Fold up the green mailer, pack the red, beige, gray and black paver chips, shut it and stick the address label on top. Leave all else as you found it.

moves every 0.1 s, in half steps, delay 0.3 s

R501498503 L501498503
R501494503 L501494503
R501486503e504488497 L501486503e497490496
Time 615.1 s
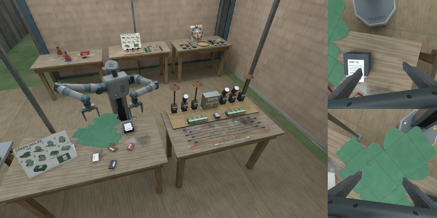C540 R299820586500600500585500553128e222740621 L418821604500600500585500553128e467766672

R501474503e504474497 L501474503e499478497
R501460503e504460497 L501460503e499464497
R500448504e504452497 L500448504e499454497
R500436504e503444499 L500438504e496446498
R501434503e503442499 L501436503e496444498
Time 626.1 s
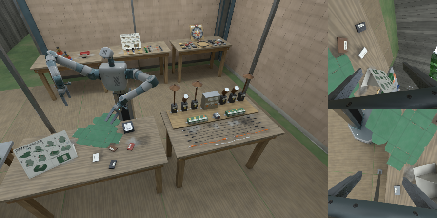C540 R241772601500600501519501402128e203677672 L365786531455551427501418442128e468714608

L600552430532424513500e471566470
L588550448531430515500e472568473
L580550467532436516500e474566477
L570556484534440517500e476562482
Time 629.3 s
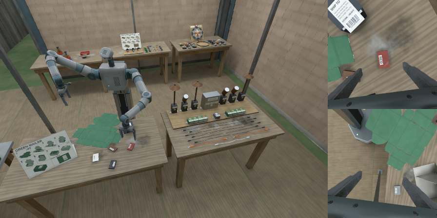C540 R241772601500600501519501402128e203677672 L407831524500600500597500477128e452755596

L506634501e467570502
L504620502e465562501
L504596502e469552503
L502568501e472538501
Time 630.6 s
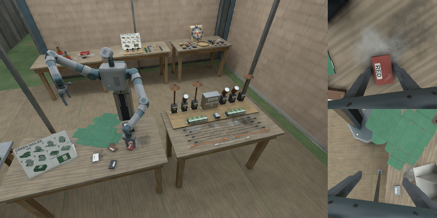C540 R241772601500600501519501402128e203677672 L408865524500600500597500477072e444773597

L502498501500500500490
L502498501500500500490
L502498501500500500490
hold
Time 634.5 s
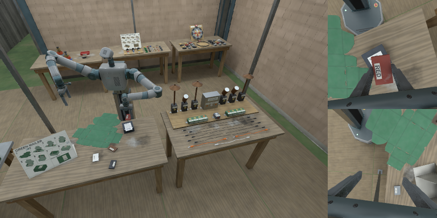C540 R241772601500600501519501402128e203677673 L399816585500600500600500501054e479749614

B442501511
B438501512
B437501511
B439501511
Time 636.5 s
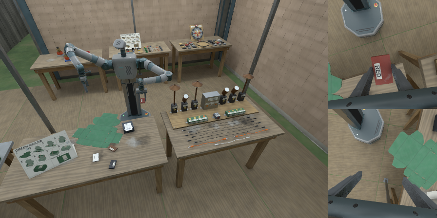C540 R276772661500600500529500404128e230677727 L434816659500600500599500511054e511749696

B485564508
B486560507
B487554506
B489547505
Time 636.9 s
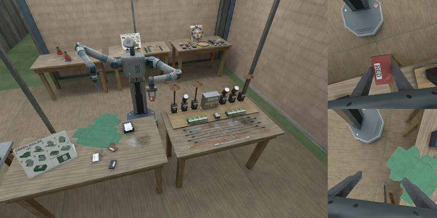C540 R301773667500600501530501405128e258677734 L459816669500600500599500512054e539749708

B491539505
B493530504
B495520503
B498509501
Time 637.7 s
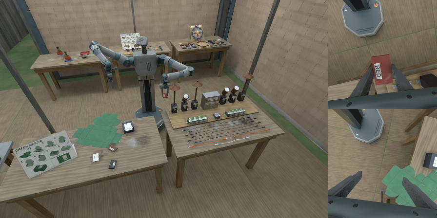C540 R340772679499600500533501406128e291677743 L498816685499600500599501515054e573749725

hold
hold
hold
hold
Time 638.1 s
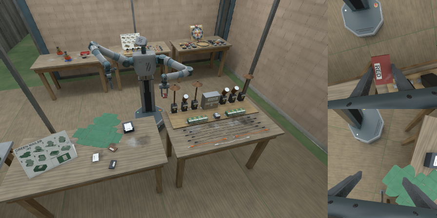C540 R338773678500600501533501406128e291677743 L496816684500600500599500515054e572749724

hold
hold
hold
hold
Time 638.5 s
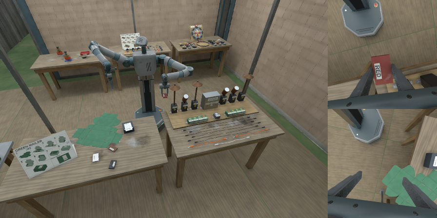C540 R339772678500600500533501406128e291677743 L497816685500600500599500515054e573749724

R501498503
R499502497498504499500
R498508492496510495500
R497514485493518492500
R496520477491524488500e488516500
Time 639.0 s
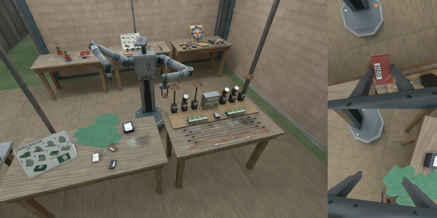C540 R339772678500600500533500406128e291677743 L497816685500600500599500515054e573749724

R494526469488532484500e486518501
R491534463488540480500e482524504
R487538457486546476500e477532505
R484542450485552473500e474538506
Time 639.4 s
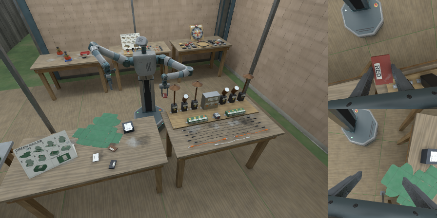C540 R339775675505600496522495403128e289679743 L497816685500600500599500515054e573749724

R482546446484556471500e471542507
R476550444483562468500e470544509
R473554442484566464500e467552509
R469556440484568459500e465560510
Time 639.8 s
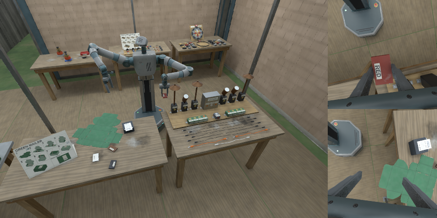C540 R336783667517597485493486401128e285684745 L497816685500600500599500515054e573749724

R464558441484572455500
R460562444485574453500
R457564449487574449500e469568510
R456566455489572446500e469574510
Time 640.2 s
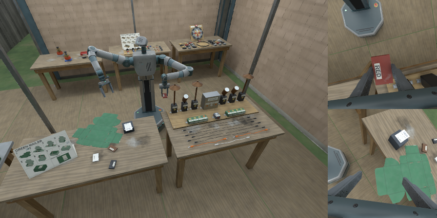C540 R331792656529590467451484414128e279693747 L497816685500600500599500515054e573749724

R454566463489570441500e469582510
R455566473490570440500e474576511
R458568481491568438500e477580505
R464566491490562435500e481578506
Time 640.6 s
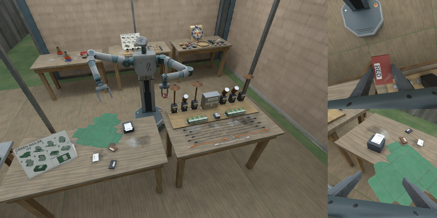C540 R324804646536576446417501445128e273705749 L497816685500600500599500515054e573750724

R463564500491558433500e485578503
R467562509491554433500
R469556519491550433500
R464546524489544437500
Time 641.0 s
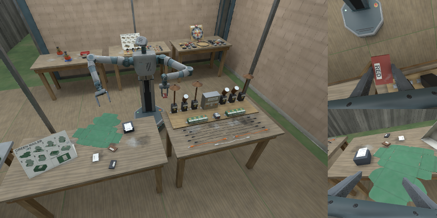C540 R317816643537559428408533480128e269719751 L497816685500600500599500515054e573749724

R459538530490538440500
R461530533488532443500e496560507 Le498502499
R466524541489526446500e496556507
R476518544488520448500e499552506 Le498508499
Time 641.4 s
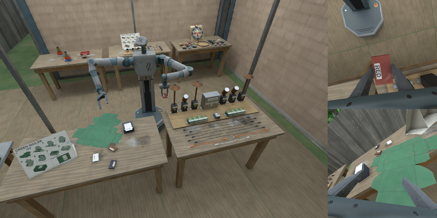C540 R312826645534542416423564500128e267731752 L497816685500600500599500515054e573749724

R482516549490516449500 Le497496496
R487510548490512451500
R494508549491508454500
R495504547493504459500
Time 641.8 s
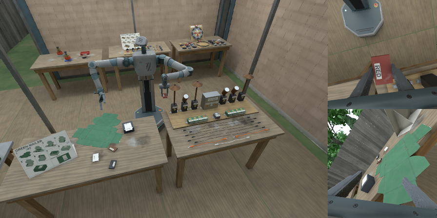C540 R305831652531523408453588506128e266740753 L497816685500600500599500515054e573750724

R500502546493502462500
R500500541495500468500
R502498538495498472500
R503498531495498477500
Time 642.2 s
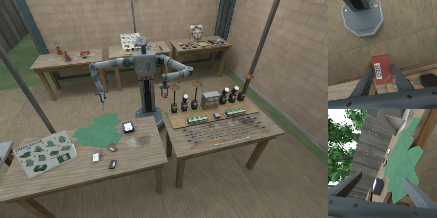C540 R303833660531510406479598504128e267747753 L497816685500600500599500515054e573749724

R502498526496498482500
R502498517
R503496511498500495500
R502496505499500497500
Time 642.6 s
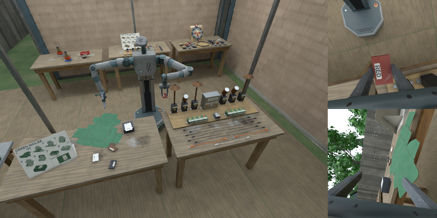C540 R303833667533502406496600501128e267751753 L497816685500600500599500515054e573749724

hold
R502498501
hold
hold
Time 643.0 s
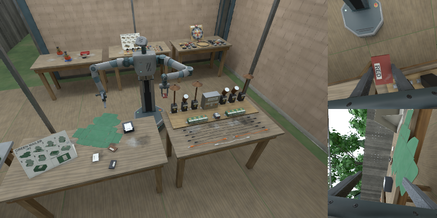C540 R303833668533500406500600500128e267752753 L497816685500600500599500515054e573749724

hold
hold
R503494504
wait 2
R503496504
hold
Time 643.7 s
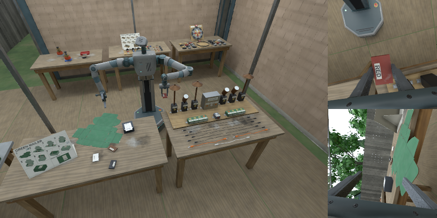C540 R304833668534500406500600500128e267752753 L497816685500600500599500515054e573749724

hold
R501536503500500500460
R501576503500500500460
R503612504500500500460
R503620499499502502460
R506618494500502500461
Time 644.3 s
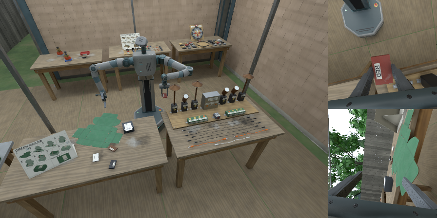C540 R304834668534500406500600500113e267753753 L497816685500600500599500515054e573749724

R509606484
R513576468
R518546455
R523520442
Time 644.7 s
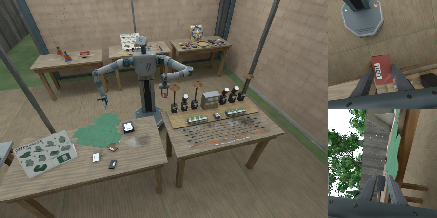C540 R304852668534500406500600500035e271773753 L497816685500600500599500515054e573749724

R524506436
R524500436
R520496443
R517496457
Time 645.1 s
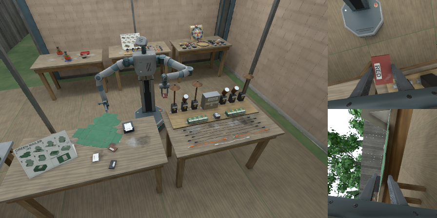C540 R307865661533499406500600500034e277785751 L497816685500600500599500515054e573749724

R511498472
hold
hold
R502496501
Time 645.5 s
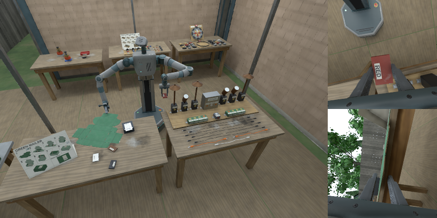C540 R310865650533500406500600500034e279788747 L497816685500600500599500515054e573749724

hold
hold
R501498503499500502466
hold
hold
